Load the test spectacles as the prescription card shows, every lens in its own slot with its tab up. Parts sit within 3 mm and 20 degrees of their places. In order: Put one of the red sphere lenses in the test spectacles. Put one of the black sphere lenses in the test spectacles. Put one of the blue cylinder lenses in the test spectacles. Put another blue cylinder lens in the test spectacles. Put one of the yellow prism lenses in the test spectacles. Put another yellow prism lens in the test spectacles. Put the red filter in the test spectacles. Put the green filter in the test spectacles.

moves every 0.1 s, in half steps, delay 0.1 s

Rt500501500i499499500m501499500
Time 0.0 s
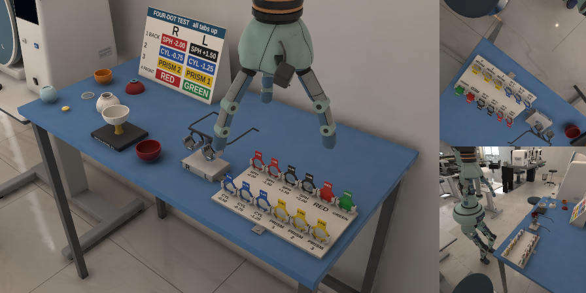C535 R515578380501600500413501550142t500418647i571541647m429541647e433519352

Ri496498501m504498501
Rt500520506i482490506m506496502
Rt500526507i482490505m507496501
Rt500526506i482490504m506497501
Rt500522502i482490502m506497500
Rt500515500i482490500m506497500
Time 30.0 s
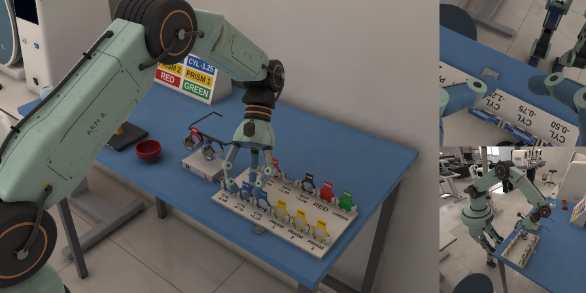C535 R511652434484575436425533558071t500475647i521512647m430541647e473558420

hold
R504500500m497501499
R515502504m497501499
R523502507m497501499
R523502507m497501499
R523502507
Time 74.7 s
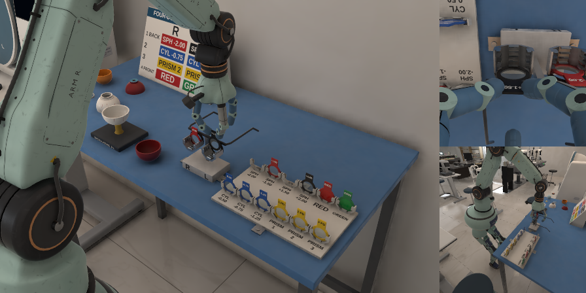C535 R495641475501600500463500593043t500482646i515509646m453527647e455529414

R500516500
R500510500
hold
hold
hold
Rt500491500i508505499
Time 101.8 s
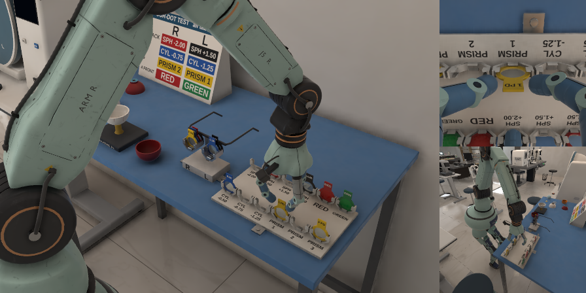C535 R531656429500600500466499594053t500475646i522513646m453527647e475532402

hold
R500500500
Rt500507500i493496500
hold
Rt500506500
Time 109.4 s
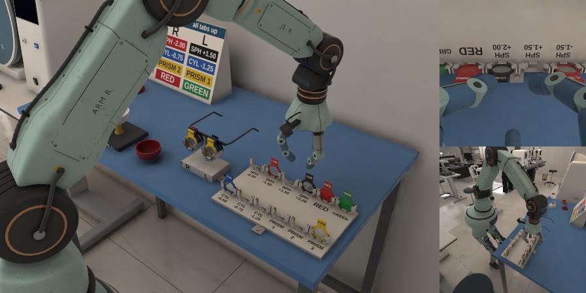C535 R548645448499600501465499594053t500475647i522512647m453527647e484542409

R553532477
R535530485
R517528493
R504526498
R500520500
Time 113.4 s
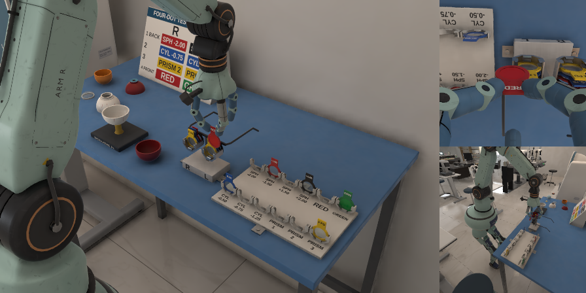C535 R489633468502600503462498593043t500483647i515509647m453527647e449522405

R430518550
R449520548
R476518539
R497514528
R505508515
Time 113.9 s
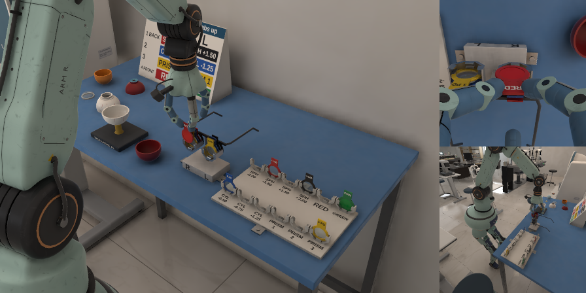C535 R478637480501600503462498593043t500483647i515509647m453527647e448525412

hold
R502500499502500499500
hold
hold
R502504504
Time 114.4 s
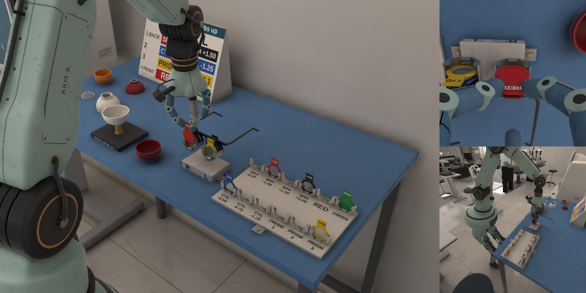C535 R478638480502600503462497593043t500483647i515509647m453527647e448526413

R503508507502500499500
R502510506
R501512502
R500514500
R500516500
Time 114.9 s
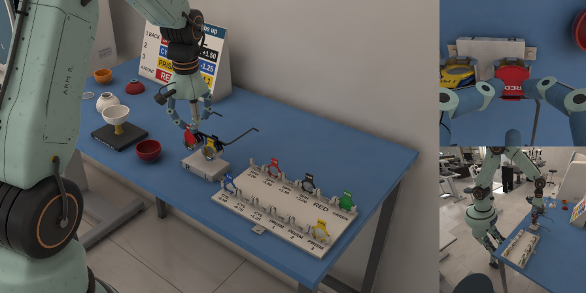C535 R479640481502600504462497593043t500483647i515509647m453527647e449527414

R500516500
R500516500499500498500
R500510500
R500504500
hold
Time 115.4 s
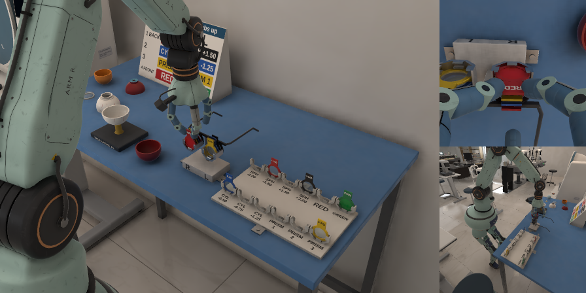C535 R479644481503600504462497593043t500483647i515509647m453527647e450528416

hold
Rt500491500i506503500
Rt500488499i509505500
Rt500489498i508505499
Rt500494500i505503500
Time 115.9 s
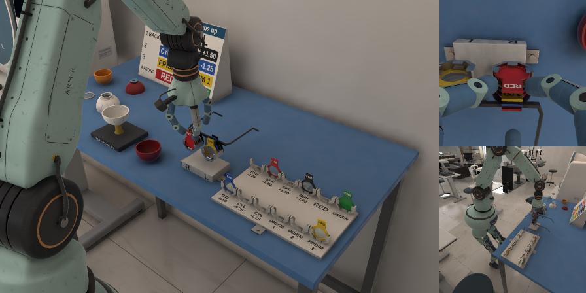C535 R479644481503600504462497593055t500472646i521513646m453527647e450528416

Rt500501501i501500500
Rt500504501i499499501
hold
Rt500503500i499499500
hold
hold
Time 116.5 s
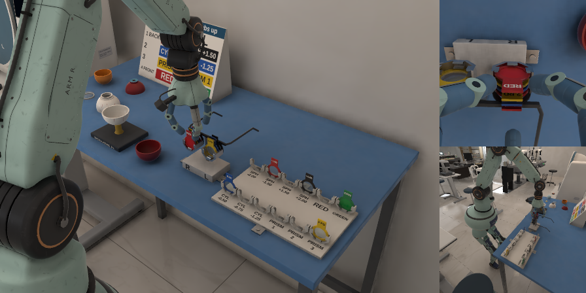C535 R479644481503600504462497593053t500475646i521513647m453527647e450528416

hold
R500488500
R504474498
R523468488
R546470476
R569478463
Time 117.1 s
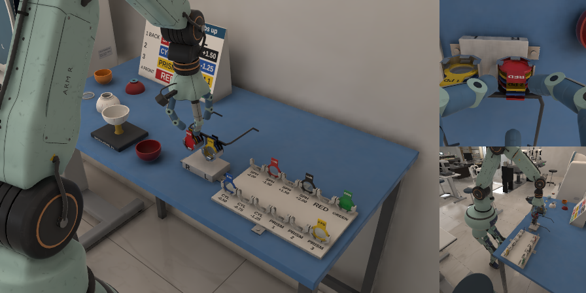C535 R482638480503600504462497593053t500476646i521512647m453527647e450526412

R585490454
R593498453498502501500
R593502453
R592506451498502501500
R592508451498502501500
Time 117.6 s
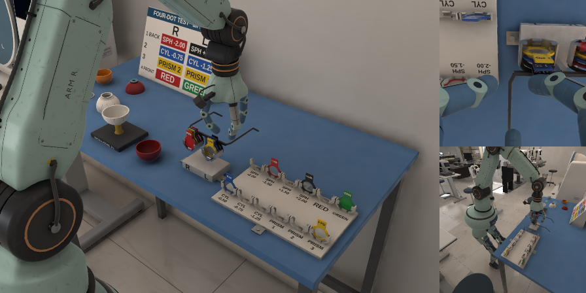C535 R506636468502600503463498593053t500476646i521512647m453527647e459527409

R592512451
R591512454498502501500
R591514454
R592516451497502499500
R590518452
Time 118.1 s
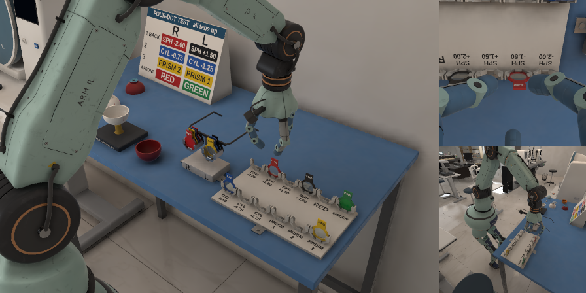C535 R532640454500600502465498594053t500476646i521512647m453527647e473534408

R591520454497502499500
R591522454
R588524453
R583526455
R575526461
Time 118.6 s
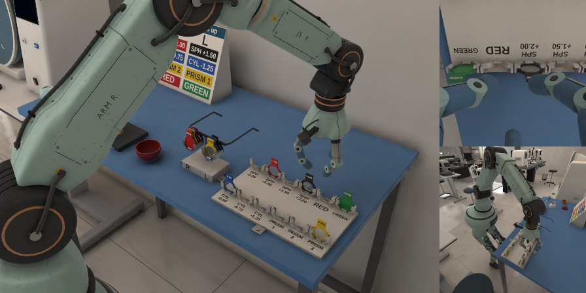C535 R557646442500600500466500594053t500476646i521512647m453527647e488545406

R557526471
R538528481
R518528492
R506526498500500500500
R500520500
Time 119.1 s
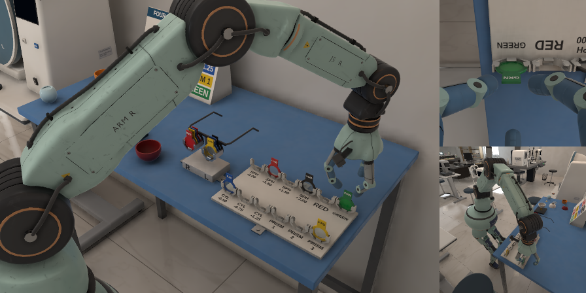C535 R568653436500600500466500594053t500476646i521512647m453527647e496553405

R500512500
R500506500
hold
hold
hold
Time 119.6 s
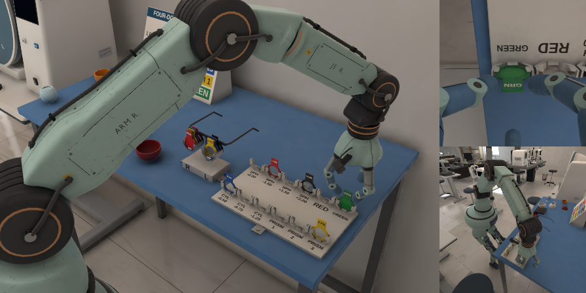C535 R568656436500600500466500594053t500476646i521512647m453527647e496554406

Rt500507500i494496500
hold
hold
hold
Rt500503500i496498499
Rt500504500i495497499
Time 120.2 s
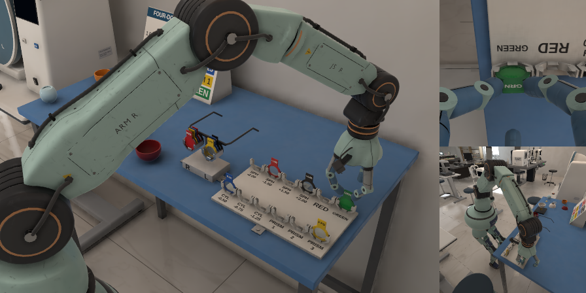C535 R568656436500600500466500594045t500482647i516510647m453527647e496554406

Rt500505499i494496498
Ri493494498
Rt500504497i494493497
Rt500504496i494492496
hold
hold
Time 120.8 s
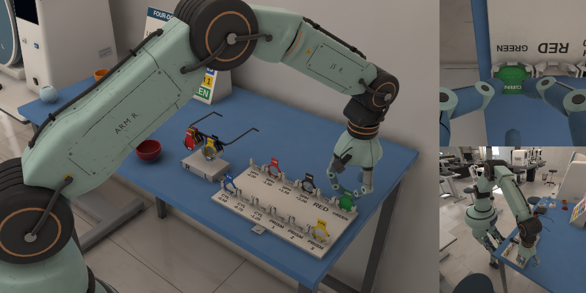C535 R568656436500600500466500594043t500482646i514509647m453527647e496554406

R500482500
R496464500
R475456507
R449458518
R424462526
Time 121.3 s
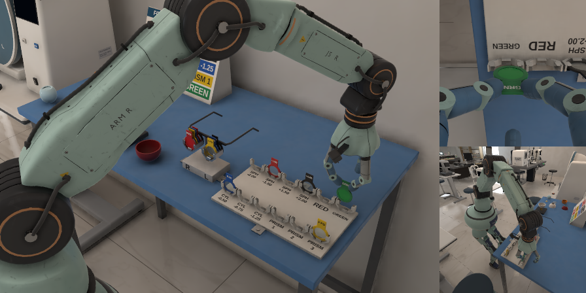C535 R562647438500600500466500594043t500482646i514509647m453527647e490547405

R410470533500498500500
R403474533
R401476534
R404480535502498499500
R404482535
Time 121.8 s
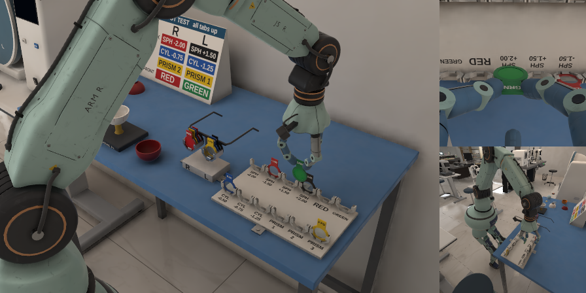C535 R536640447502600501464499593043t500482646i514509647m453527647e473533406

R402484536501498502500
R403486538501498502500
R404488540
R405488542
R405490543501498502500
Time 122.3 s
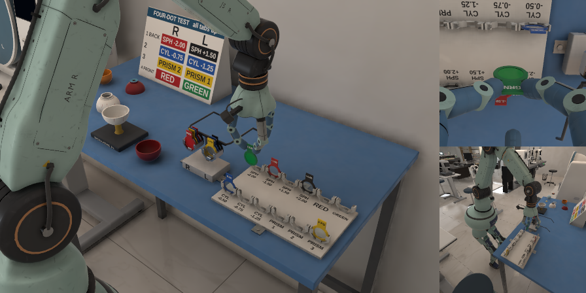C535 R510636457502600502463499593043t500482646i514509647m453527647e458525405

R409494546
R422500547
R440506543
R467510534
R487512525
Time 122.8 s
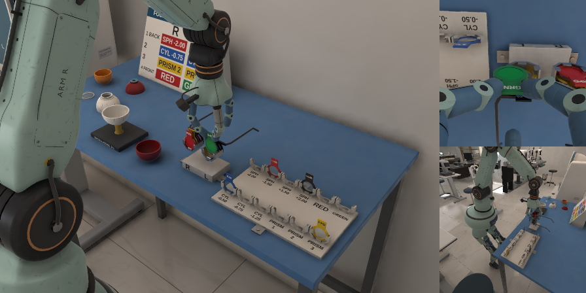C535 R491637468502600502463499593043t500482646i514509647m453527647e451524408

R497508514
hold
R500500500502500499500
hold
hold
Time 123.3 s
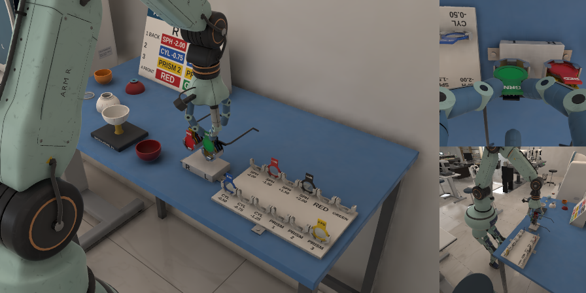C535 R490638470502600503463498593043t500482646i514509647m453527647e452525409

R503504503503496503500
R506508504506494504500
R505510502505496502500
R503512501
R498514501
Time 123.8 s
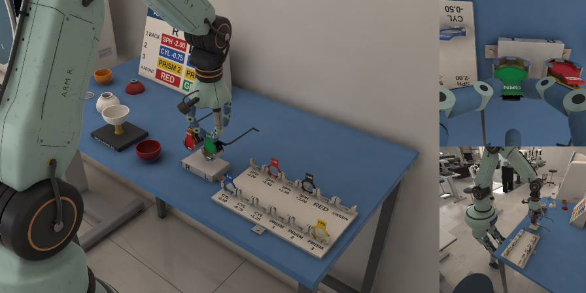C535 R491640471500600506460494591043t500482646i514509647m453527647e453525409

R498516501
R500518500
R500516500
R500510500
hold
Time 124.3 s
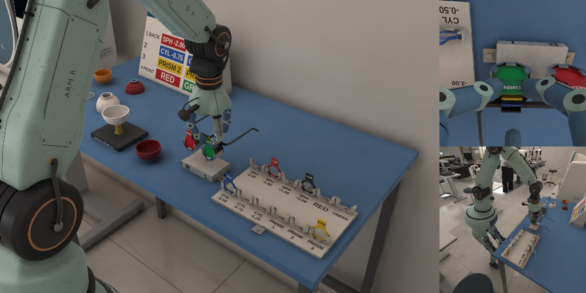C535 R491644471500600506460494591043t500482646i514509647m453527647e454526411

hold
Rt500495500i508504500
Rt500492500i507504499
Rt500490500i507504499
Rt500496501i506503500
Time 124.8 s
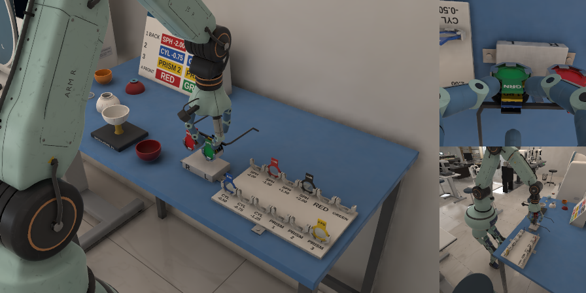C535 R491644471500600506460494591053t500474646i520512646m453527647e454526411

Rt500501501i502501501
Ri500500501
hold
Ri499499500
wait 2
R500488500t500481500i517509500m509495500
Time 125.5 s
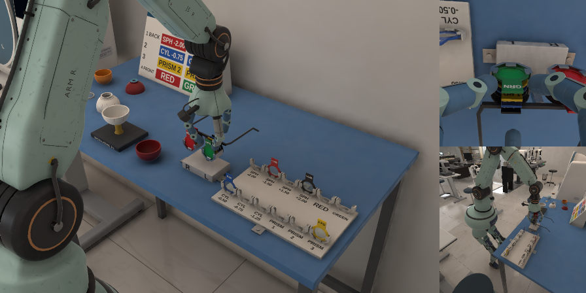C535 R491644471500600506460494591053t500475647i522512647m453527647e454526411

R500474500t500469500i527516500m498501500
R496456495t500461500i534520500m486507500
R487442486t500461499i535520499m474515500
R473436468t500475500i526515499m477513499
R460438454
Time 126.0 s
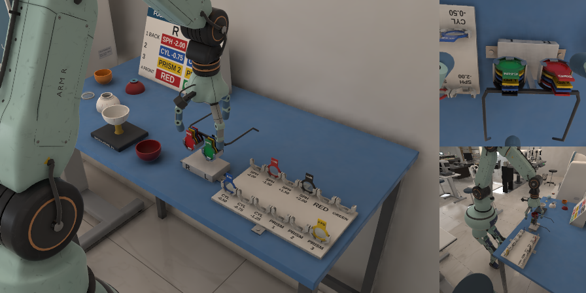C535 R488631467500600506460494591136t500424647i566538647m434538647e448521403

R456450449t500494499m495503499
R459462450t500495499
R469474463t500497499
R479482476
R490492487t500501500
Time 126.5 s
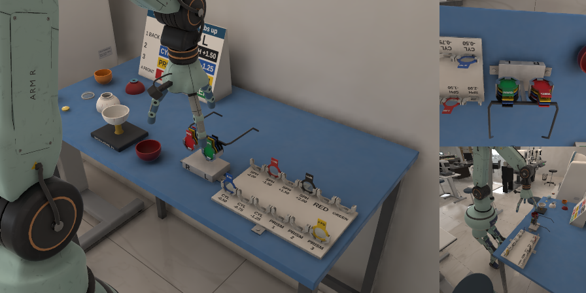C535 R479622456500600507460494591142t500417646i571541647m429541646e439515389

hold
hold
hold
hold
hold
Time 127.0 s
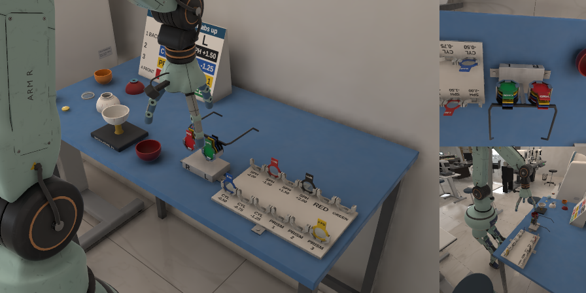C535 R478621455500600506460494591142t500418646i571541647m429541646e439515388

hold
hold
hold
hold
hold
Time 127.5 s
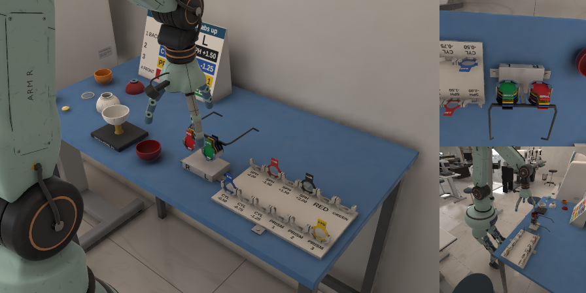C535 R478621455500600506460494591142t500418646i571541647m429541646e439515388

done
